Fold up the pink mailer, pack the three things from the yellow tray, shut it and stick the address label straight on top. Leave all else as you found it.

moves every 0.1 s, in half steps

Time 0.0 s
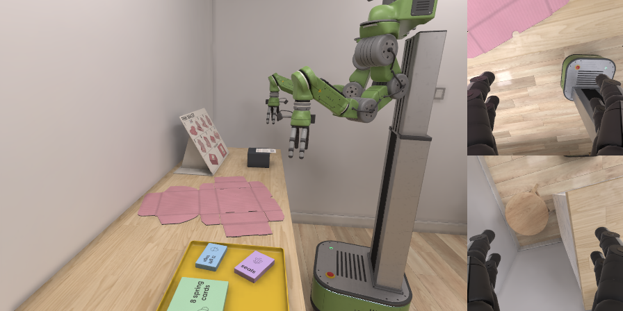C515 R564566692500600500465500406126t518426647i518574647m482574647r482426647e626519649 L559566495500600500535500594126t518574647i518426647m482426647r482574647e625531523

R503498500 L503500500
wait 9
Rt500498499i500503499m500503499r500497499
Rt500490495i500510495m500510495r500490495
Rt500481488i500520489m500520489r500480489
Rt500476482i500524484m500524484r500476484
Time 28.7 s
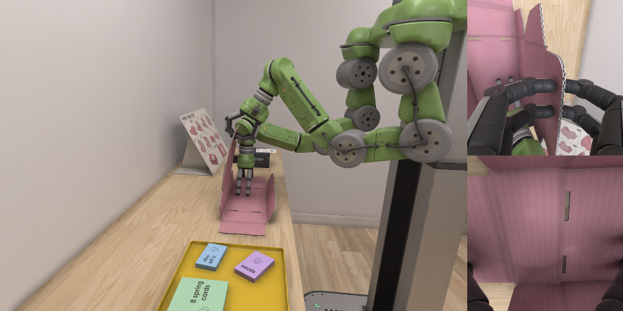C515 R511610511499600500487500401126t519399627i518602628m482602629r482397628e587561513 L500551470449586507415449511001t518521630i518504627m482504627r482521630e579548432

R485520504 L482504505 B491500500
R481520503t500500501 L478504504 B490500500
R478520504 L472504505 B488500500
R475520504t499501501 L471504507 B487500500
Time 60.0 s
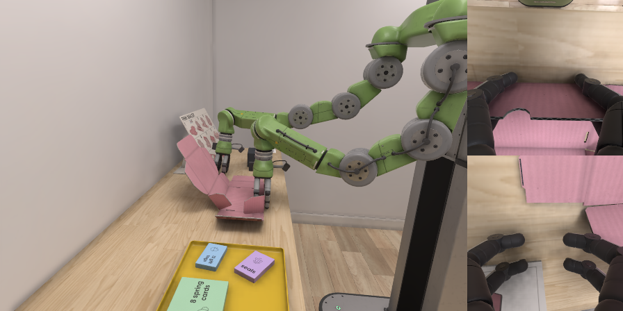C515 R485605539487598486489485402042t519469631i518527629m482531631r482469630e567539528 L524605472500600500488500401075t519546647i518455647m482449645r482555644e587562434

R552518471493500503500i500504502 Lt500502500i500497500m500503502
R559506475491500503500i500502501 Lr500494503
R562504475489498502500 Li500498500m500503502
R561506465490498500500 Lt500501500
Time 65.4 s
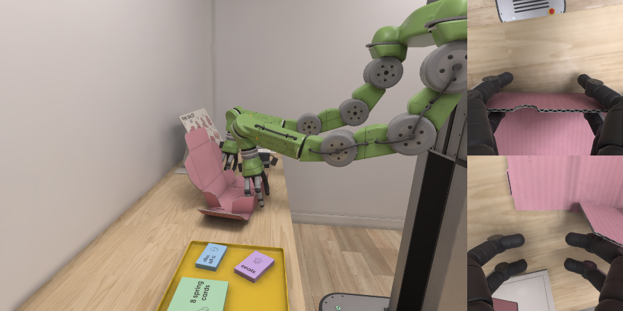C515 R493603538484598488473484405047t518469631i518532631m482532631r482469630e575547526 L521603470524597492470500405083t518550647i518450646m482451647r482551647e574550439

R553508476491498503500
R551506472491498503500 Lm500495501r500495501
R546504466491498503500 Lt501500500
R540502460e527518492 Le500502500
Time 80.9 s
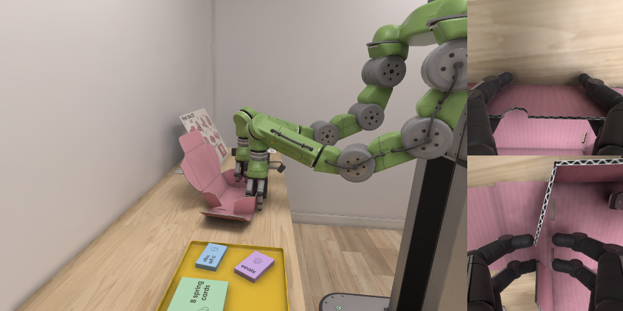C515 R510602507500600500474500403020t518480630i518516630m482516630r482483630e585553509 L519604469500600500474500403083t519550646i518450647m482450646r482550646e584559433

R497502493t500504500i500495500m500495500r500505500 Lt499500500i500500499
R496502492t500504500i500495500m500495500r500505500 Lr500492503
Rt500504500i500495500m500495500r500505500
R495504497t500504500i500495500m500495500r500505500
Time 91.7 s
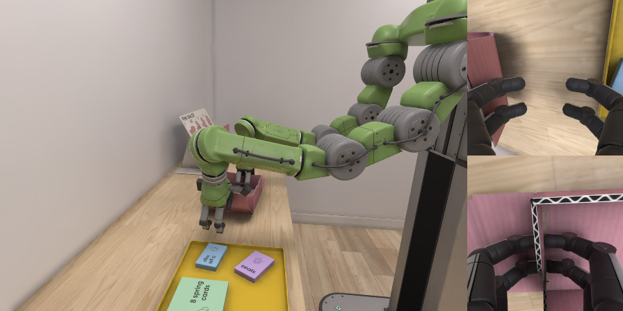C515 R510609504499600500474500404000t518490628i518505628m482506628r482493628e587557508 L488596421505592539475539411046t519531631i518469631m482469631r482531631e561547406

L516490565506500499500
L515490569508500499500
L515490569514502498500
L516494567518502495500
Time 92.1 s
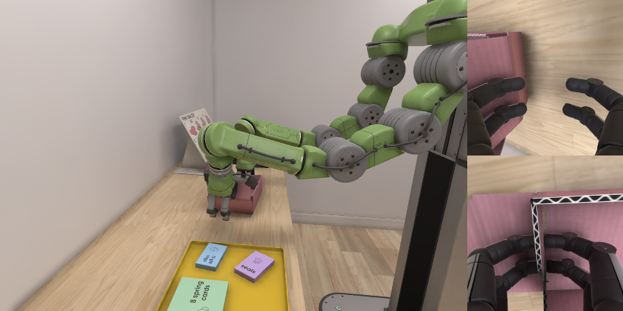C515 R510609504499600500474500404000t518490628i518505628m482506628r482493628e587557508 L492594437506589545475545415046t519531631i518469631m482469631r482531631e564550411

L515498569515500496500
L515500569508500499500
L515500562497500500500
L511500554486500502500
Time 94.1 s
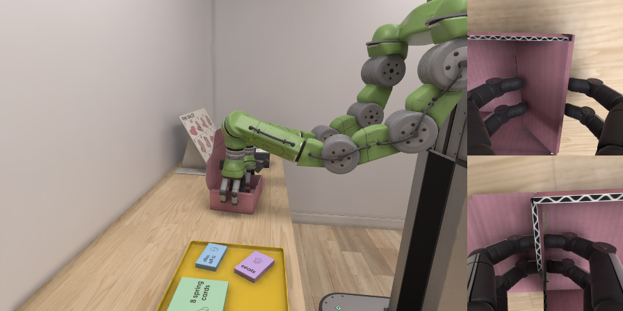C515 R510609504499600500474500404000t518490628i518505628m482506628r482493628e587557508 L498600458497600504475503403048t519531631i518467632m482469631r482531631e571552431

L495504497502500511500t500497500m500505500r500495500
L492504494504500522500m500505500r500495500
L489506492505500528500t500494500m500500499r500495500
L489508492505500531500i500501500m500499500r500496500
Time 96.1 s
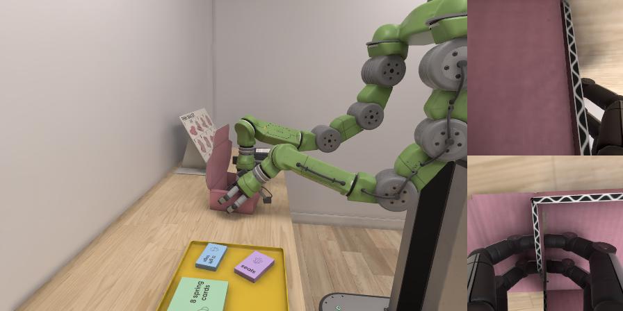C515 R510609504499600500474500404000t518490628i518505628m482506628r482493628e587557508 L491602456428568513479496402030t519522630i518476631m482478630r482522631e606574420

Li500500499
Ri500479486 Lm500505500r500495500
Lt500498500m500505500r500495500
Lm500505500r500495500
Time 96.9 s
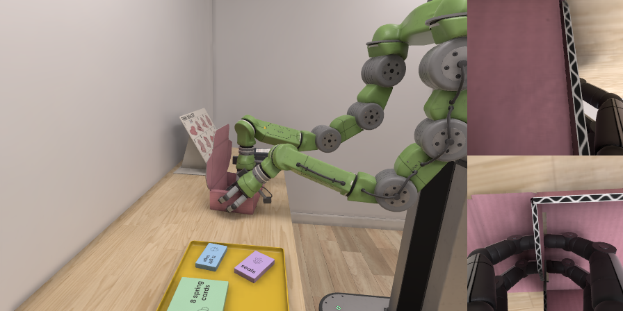C515 R510609504499600500474500404000t518490628i518505628m482506628r482493628e587557508 L491602456428568513479496402022t519514630i518475630m482483631r482512631e606574420

Lt500497500i500501500
hold
Lt500497497i500509496m500509495r500491495
Lt500492493i500518491m500518489r500483489
Lt500487490i500524486m500524484r500477484
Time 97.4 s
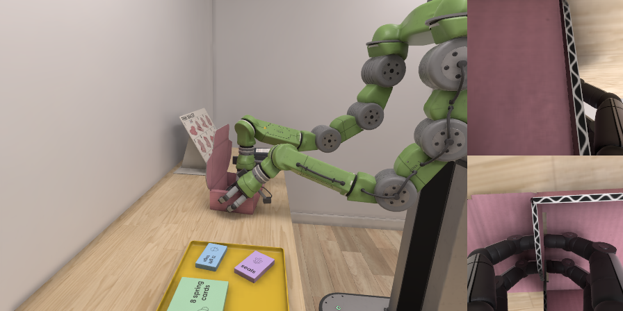C515 R510609504499600500474500404000t518490628i518505628m482506628r482493628e587557508 L490602456428568512479496402013t519511629i518482628m482486629r482511629e605574420

Li500519490m500521487r500479486
L500508500502502501500i500515492
Li500514493
hold
Lt499489492
L499510502
L499514502
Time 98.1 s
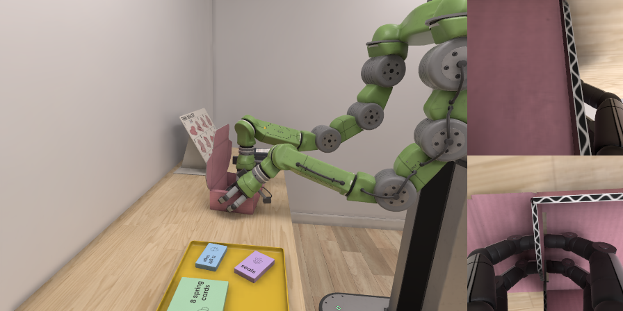C515 R510609504499600500474500404000t518490628i518505628m482506628r482493628e587557508 L490602455428568512480496402010t519510629i518484628m482487629r482510629e605574420

hold
L499516502
L500518500
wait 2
L499520502
L499524502
L500526500
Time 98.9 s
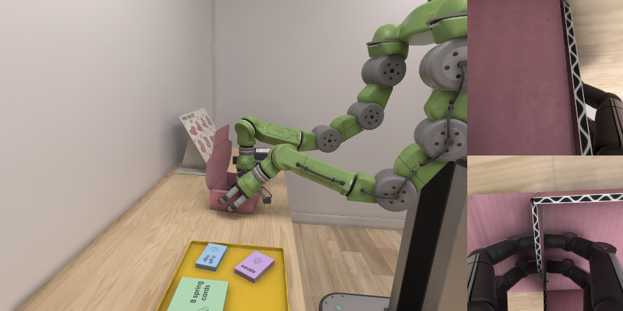C515 R511609504499600500474500404000t518490628i518505628m482506628r482493628e586557508 L490602455428568512480496402009t518510629i518484628m482487629r482510629e605574420

L500530500i500515491r500480486
hold
hold
L500532500
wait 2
L500524500
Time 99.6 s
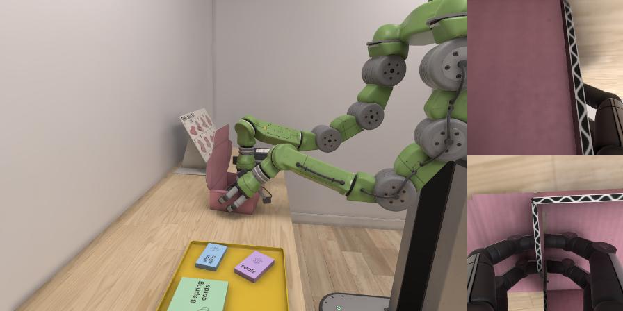C515 R511609504499600500474500404000t518490628i518505628m482506628r482493628e586557508 L490602455428568511480496402009t518510629i518485628m482487629r482510629e605574420

L502518501
L500510503
L500504503
L499502502
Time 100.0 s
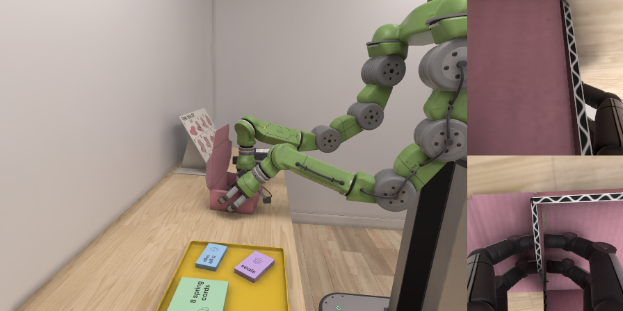C515 R510609504499600500474500404000t518490628i518505628m482506628r482493628e587557508 L490602455428568512480496402009t518510629i518485628m482487629r482510629e605574420

L499500502
L500498503
hold
hold
Ri500480487m500480487r500520487 L499508502
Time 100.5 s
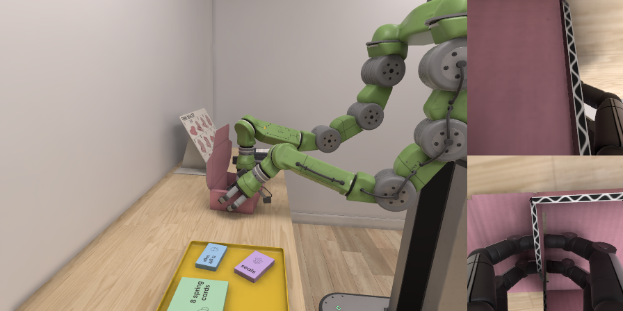C515 R510609504499600500474500404000t518490628i518505628m482506628r482493628e587557508 L490602455428568512480496402009t518510629i518485628m482487629r482510629e605574420

Rt501512494i500482489m500481488r500519489 L499518502t500491493i500512492m500517489r500482488
Rt501511495i500483490m500482490r500518490 L500526503t500492494i500511493m500516490r500484489
Rt500510495m500483490r500517490 L500532503i500510494m500515491r500484490
Rt500509496i500484491m500484491r500516491 L500538500t500493495i500509495m500514491r500485491
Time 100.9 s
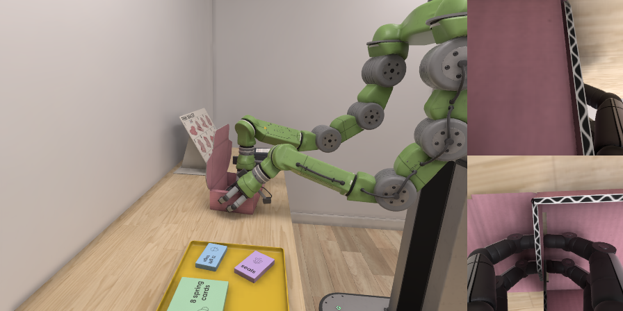C515 R511609504499600500474500403000t519491628i518505628m482506628r482493628e587557508 L490602456427568512480496402009t518510629i518485628m482487629r482510629e605574420

Ri500485492 L500544500
L500548500i500508495m500513492r500486491
Rr500515492 L500552500t500493496i500507496r500486492
Ri500486493m500485492 L502552501m500512493
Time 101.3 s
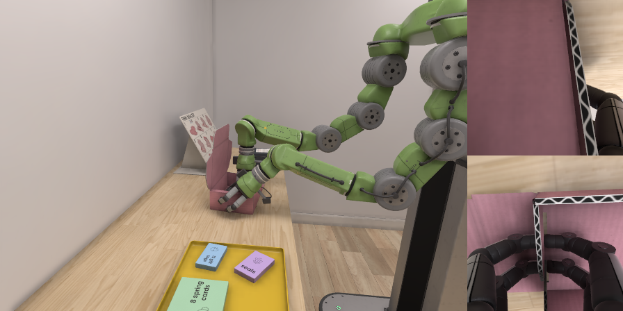C515 R511609504498600500474499403000t519491627i518504627m482506628r482493628e586557508 L490603455428568511481495402007t518510628i518487627m482488628r482510628e604573420

L502554501
Lt500494497
L502554501
hold
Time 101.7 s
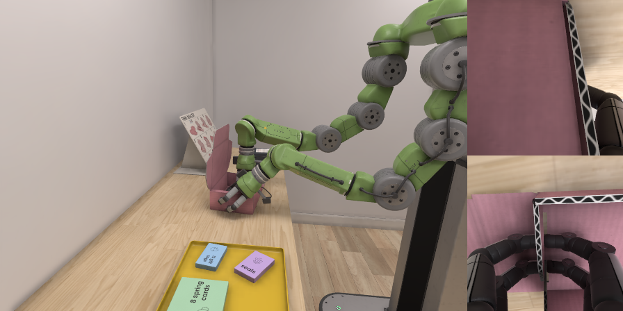C515 R511609504499600500474499403000t519491627i518504628m482506628r482493628e586557508 L490603455428569510481495402005t518510628i518489626m482489628r482510628e604573420

hold
hold
hold
Lt500497498i500501499m500505497r500493497
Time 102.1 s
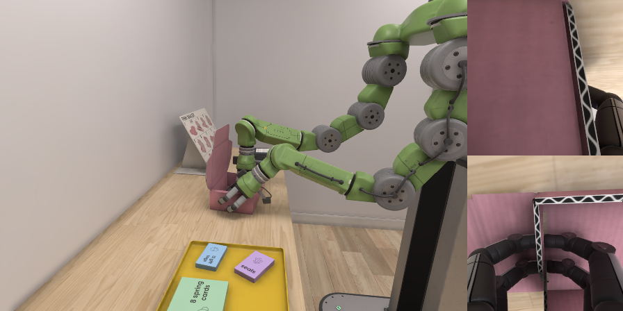C515 R511609504499600500474499403000t519491627i518504628m482506628r482493628e586557508 L490603455428569510481495402005t518510628i518489626m482489628r482510628e604573420

L502552504t500501500i500501500m500501500r500499500
Li500499500m500499500r500501500
Lt500501500i500498501m500497501
Lt500500499i500496500m500496500r500500499
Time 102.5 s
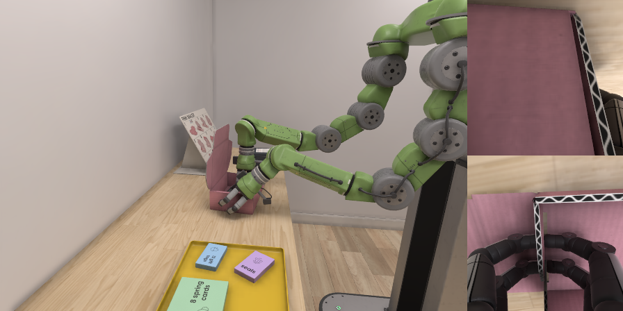C515 R511609504499600500474499403000t519491627i518504628m482506628r482493628e587557508 L491605456429570509482495402010t518515629i518488626m482488628r482515630e604574421

Lt500500499i500497500m500497500
Li500499500
hold
Lt500498499i500500501r500497499
Lr500496498
R505532503t500506498i500490495m500488495r500511495 Lt500500499i500497501m500498500r500499498
R499526504501498496500t500502499i500496498m500495498r500504498 L498530496t500508502i500487504m500491502r500508500
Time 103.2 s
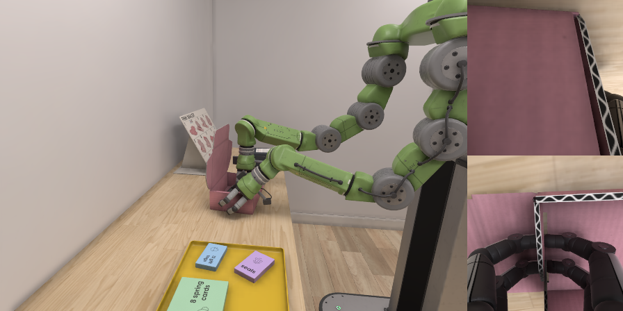C515 R511609504499600499474499403000t519491627i518504628m482506628r482493628e586557508 L491605456429570510481495402014t518517629i518486625m482485628r482516629e604574421

R494516505t500499500i500500501m500499500r500500501 L498524496t500516501i500477505m500485502r500516500
R493508507501498496500t500498500i500501500m500501500r500499500 Lt501521506i500471511m500481508r500523507
R494502505t500498500i500501500m500501500r500499500 L498524496t501516511i500459519m500480514r500520514
R496500502t500498500i500502500m500502500r500498500 L501512496t501515515i500461518m500487514r500512514
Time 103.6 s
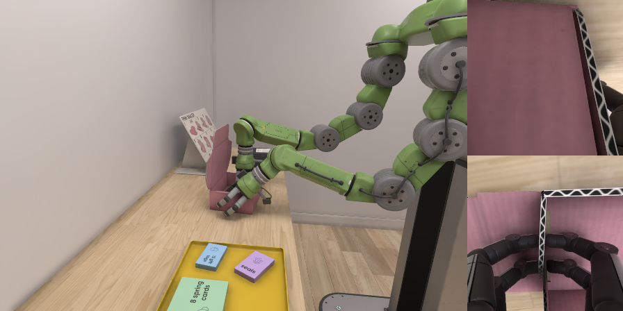C515 R510609505500600500475500403001t519489628i518506628m482508628r482491628e586557509 L490604457428569511481495402047t518537635i518473630m482466637r482537636e605574420

R496496499t500494501i500508501m500507501r500493501 L501502496t500508511m500492509r500506509
R496492499t500487502i500516501m500515501r500486501 L501504498i500468507m500495505r500503505
R499488502500500500500t500483502i500520502m500518502r500478501 L502500501498502499500t500501502i500476502
R502474504500500503500t500484504i500519502m500517502r500479501 L505500503495502494500
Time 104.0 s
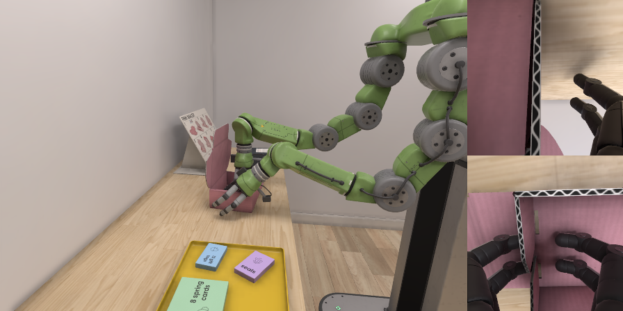C515 R509607505501600500475500403027t519476630i518519629m482520630r482478630e585556509 L490601456428568514479498402085t518545647i518443647m482456646r482545646e605574420

R505458506501500506500m500511501r500489501 L509498504495502487500i500492500
R505440506503500507500t500497500 L514496505495502479500i500501500
R506434512503500507500t500500499m500503500r500501500 L515492503494502477500i500507501
R511448537 L513492502495502472500i500515500
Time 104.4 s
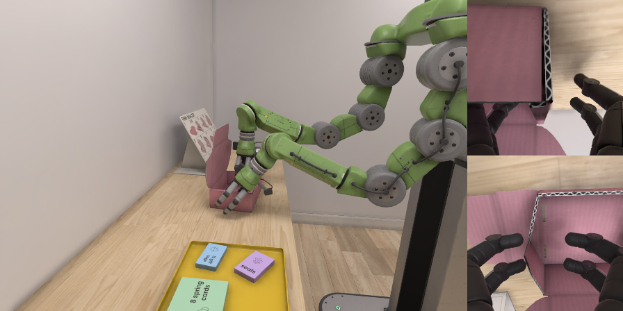C515 R510594508495600501475500403048t519467631i518531631m482531631r482467630e587554509 L493600457441580512477497403088t519545647i518440647m482455647r482545646e600571422

R518470566t500501499r500501500e512482525 L515494503496502468500i500515500e472488509
R524490585 L514492505494502467500i500512499
R526504592498500496500 L513494506494502464500
R524522585491500496500 L514494508492502465500
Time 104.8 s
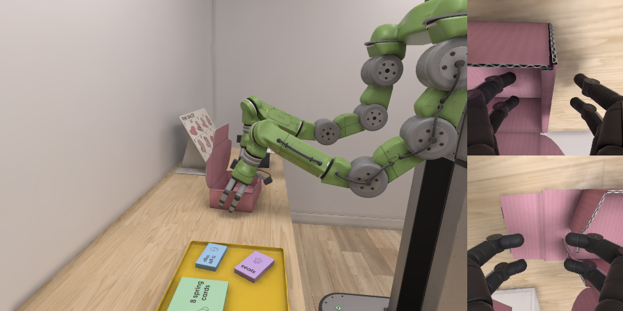C515 R514592526497600499475498403047t519468630i518531631m482532631r482468630e590551516 L497599458463592509475500403075t519545647i518454646m482455647r482545646e590566425

R521538571485500497500 L515498506491500467500
R516546550486500500500 L514500505491500467500
R512546532488500499500 L513500506492500470500
R507540515497500498500 L513502506493500475500
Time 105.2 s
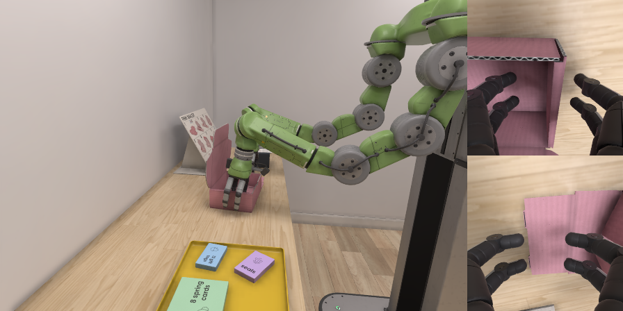C515 R517603536499599489475489404047t519468630i518531631m482532631r482468630e592555523 L500600459485599503475500403074t519545647i518455646m482455647r482545646e580559429

R503532500506500499500 L514506505495500479500
R502518494 L512508504497500483500
L512508504496500488500
R501498498 L509512504493500495500
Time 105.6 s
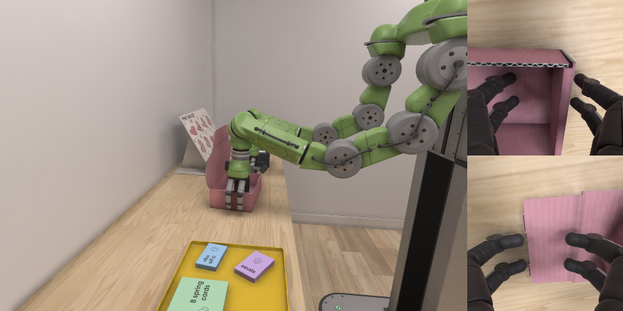C515 R517606536499600492475491403047t519468630i518531631m482532631r482468630e592557522 L502602460496600500475499403074t519545647i518455646m482455647r482545646e575555432

L505516503493500500500
L503518502
L502520501
L501522498
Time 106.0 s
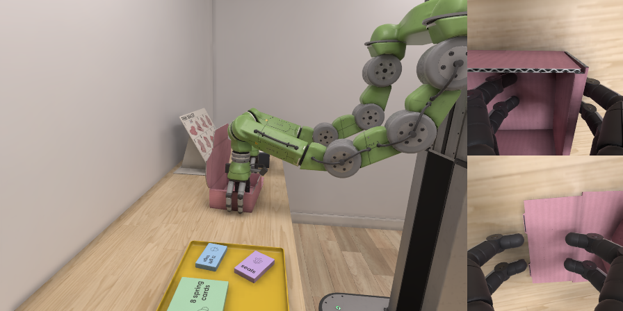C515 R517606536498600492475491403047t519468630i518531631m482532631r482468630e592556522 L503604461496600498475498403073t519545647i518456645m482456647r482545646e575555433

L502528497i500499501
L503528495m500499500
Li500498502
Li500498503m500498501
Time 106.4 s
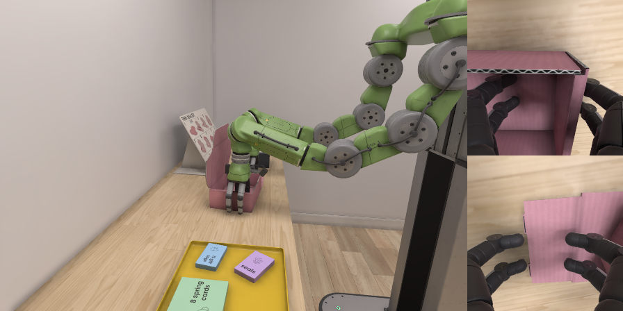C515 R518606536498600492475491403047t519468630i518531631m482532631r482468630e592556522 L503604461497600501474500403073t519545647i518456645m482456646r482545646e575556432

L503526495i500497503m500498501
hold
Li500497503m500497501
R500500500
R503498500 Li500496504
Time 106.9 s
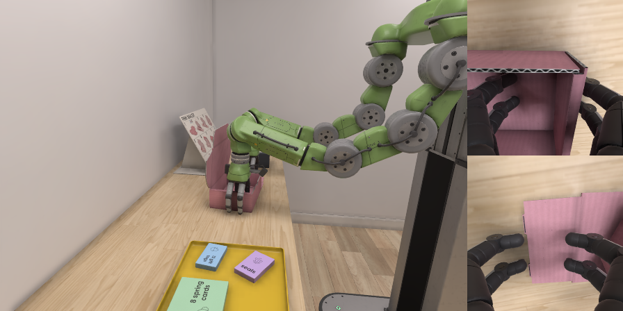C515 R518606536498600492475491403047t519468630i518531631m482532631r482468630e592556522 L502604461497600501474500403073t519545647i518456645m482456646r482545646e574555432

R503496500
Lm500497501
R498500499 Li500495503m500497500
Lm500498500
hold
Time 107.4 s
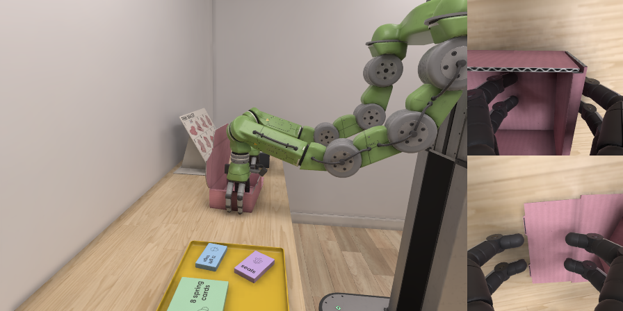C515 R518605536498600492475492403047t519468630i518531631m482532631r482468630e592556522 L502604461498600501474501403072t519545647i518457646m482453647r482545646e574555432

L503530495i500494503m500499500
L503534495
Li500493503m500500499
L503536495m500501499
hold
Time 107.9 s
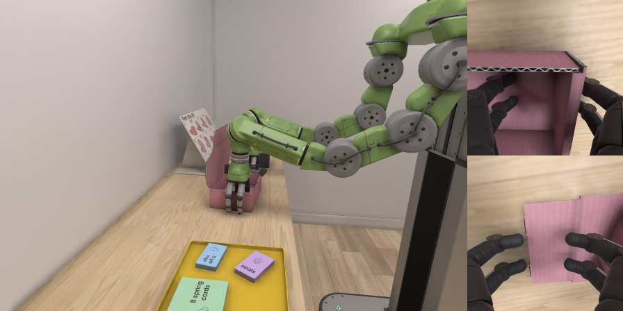C515 R518605536498600492475491403047t519468630i518531631m482532631r482468630e592556522 L502604461498600502474501404073t519545647i518456646m482454646r482545646e574555432

Li500492503m500501500
hold
hold
R492510509 Li500492503
R488518514 L505536496
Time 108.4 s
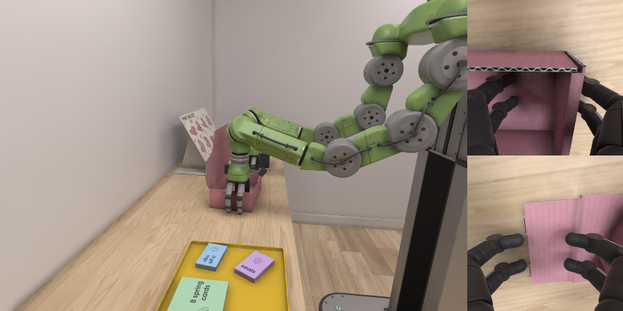C515 R518605536498600492476492403047t519468630i518531631m482532631r482468630e592556522 L502604461498600502474502404073t519545647i518456646m482454646r482545646e573555432

R490520508 Li500491503
R493518495
R495512487
R495504482
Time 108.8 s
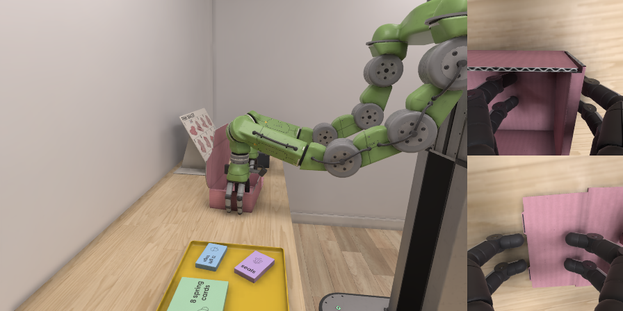C515 R516609536498600492475492403047t519468630i518531631m482532631r482468630e591557522 L502604461498600502474502404073t519545647i518456646m482454646r482545646e574555432

R494504481 Li500490503
R495504482
R496498485501498498500
R496492485502500497500t500505499r500504500 Li500488502
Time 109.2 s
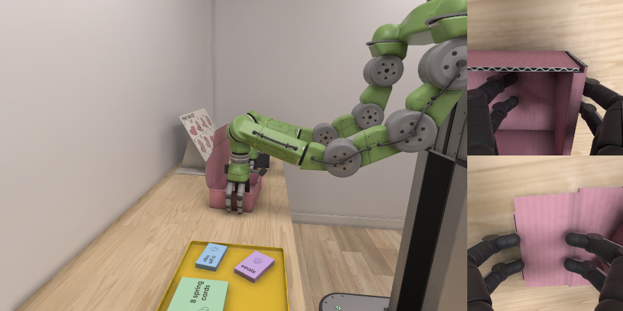C515 R516608534498600493476493403051t519464631i518531631m482532631r482465631e590557521 L502604461498600502473501404072t519545647i518457646m482454646r482545646e573555432

R495486487505500496500t500506499r500505500
R496484485509500497500t500508498r500507499 Li500487502
R496484485511500498500t499509498r500508499
R494482481512500496500t499510497r500509498 Li500486503
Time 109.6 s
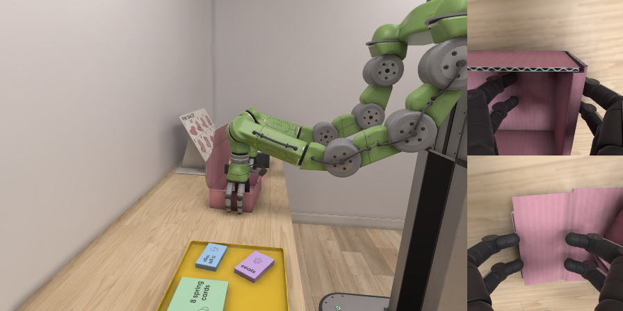C515 R516605533500600500476500403052t518463632i518531631m482532631r482464632e590555519 L502604461498600502473501404072t519545647i518457646m482454646r482545646e574555432

R494482477513500495500t500511497r500509498
R492482473513500495500t500512496r500510498
R490486469513500495500r500511497 Li500485502
R490488466515500493500t500513496
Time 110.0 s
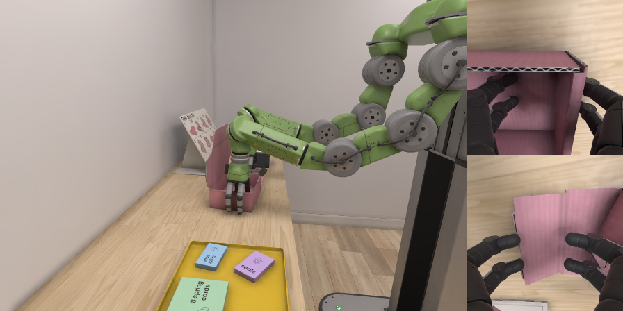C515 R515599531503599512476512404051t518464632i518531631m482532631r482465631e588553515 L502604461498600502474501404072t519545647i518457646m482454646r482545646e573555432

R489494460515500493500r500511497 Li500484502
R490500462513500495500t501513497r500511498 Li500484502
R495506479500500497500t501511499 Li500484502
R499512502486500500500t501509500 L504538498i500484502
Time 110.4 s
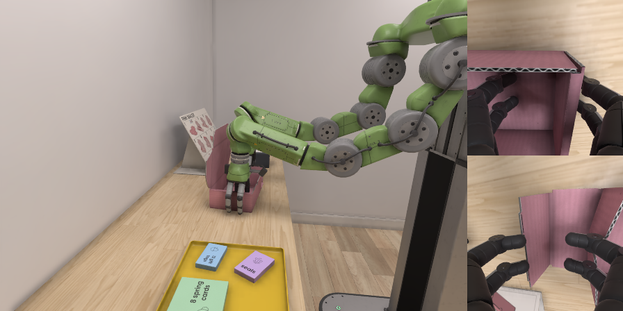C515 R513595525505598521476521405042t519473628i518531631m482532631r482473628e585550512 L502604461498600502474501403074t519545647i518455646m482454646r482545646e574555432

R505512518478500504500t500504502r500503501
R507510525475500504500t500501503r500502502
R510514534472500505500t500498503r500500502
R510518538471500507500t500497502r500500502 L506538499
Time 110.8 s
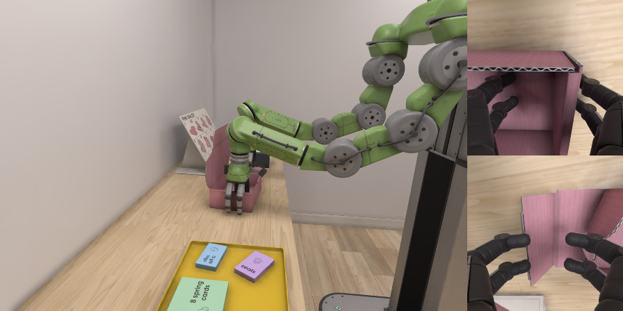C515 R515597530502600504476504403040t519476631i518531631m482532631r482474630e588552517 L502604461498600502473502404074t519545647i518454646m482454646r482545646e573555432

R507528539476500510500t500495501r500497501
R506540533482500512500t500494500r500495501
R504546522490500508500t500495499r500495500
R500542510495500504500 Li500486501
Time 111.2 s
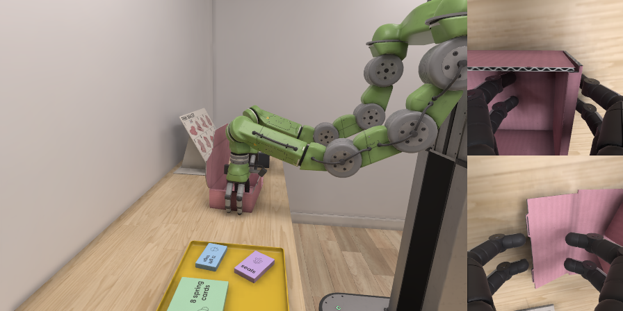C515 R517604536495599490476489403046t519469631i518531631m482532631r482470631e592557523 L502604461498600502473502404074t519545647i518455647m482454646r482545646e573555432

R498526503
hold
hold
Li500486502
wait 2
R496504502
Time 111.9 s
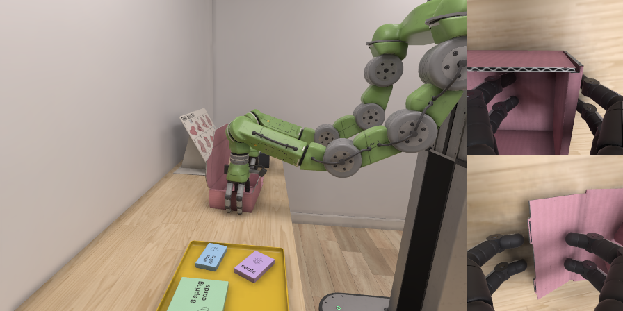C515 R517607537494599489476488404047t519468631i518531631m482532631r482468631e593558523 L502604461498600502473502404074t519545647i518455646m482454646r482545646e573555432

hold
hold
hold
R495498494
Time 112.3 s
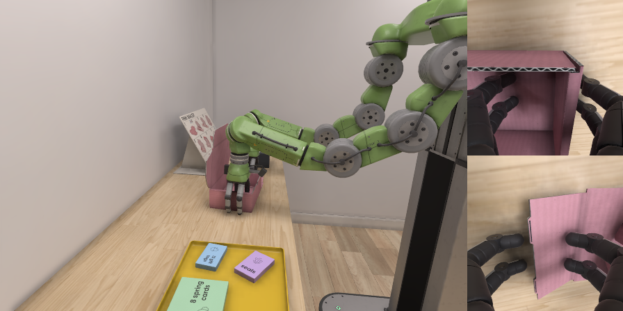C515 R517607537494599489476488404047t519468631i518532631m482532631r482468631e593558523 L502604461498600502473502404074t519545647i518455646m482454646r482545646e573555432

R493494485
R489496473504500498500 Li500486503
R488500465509500497500
R486500464512500496500
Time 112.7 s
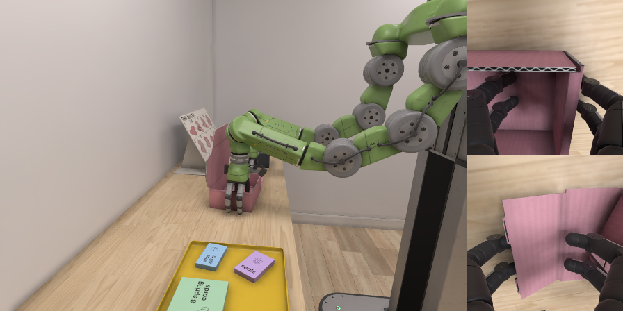C515 R515606530495600494476493403047t519468631i518532631m482532631r482468631e592558520 L502604461498600502473502404074t519545647i518455647m482454646r482545646e573555432

R488496468515500496500
R486490464512500496500
R485484458506500499500
R486478456
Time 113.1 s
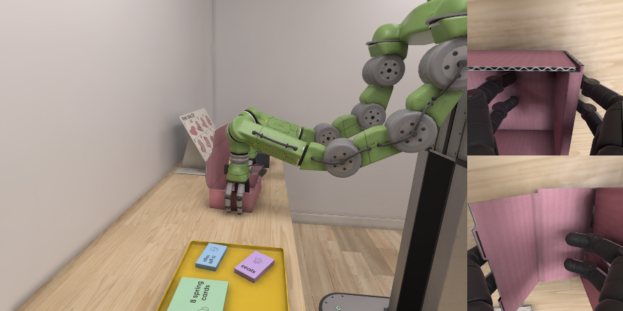C515 R513603522497600501476500403048t519467631i518532631m482532631r482467631e589556515 L502604461498600502473502404074t519545647i518455647m482454646r482545646e573555432

R485472458499500502500 Li500485502
R487470462493500503500r500502500
R488470468488498504500r500503499 Li500484501
R491474472482498505500t500504500
